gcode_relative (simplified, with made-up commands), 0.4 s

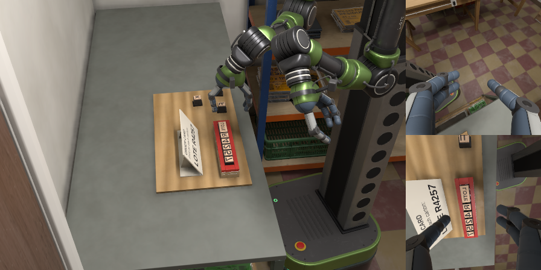R 457 45 164, -1 4 -100, -98 19 2, 83, tips 0 -51 146, 12 49 147, -12 49 147. L 319 390 321, -49 39 -78, 67 74 -5, 50, tips 0 34 145, 12 -33 147, -12 -32 147. Base. Camera 864 1147 1116, -20 -71 -68, -96 29 -2

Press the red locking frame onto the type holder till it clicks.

T1 G91 G1 X-4.5 Y-3.7 Z6.4 A0.0 B0.0 C0.0 S83.7
T2 G91 G1 X0.0 Y0.0 Z0.0 A0.0 B0.0 C0.0 S49.8
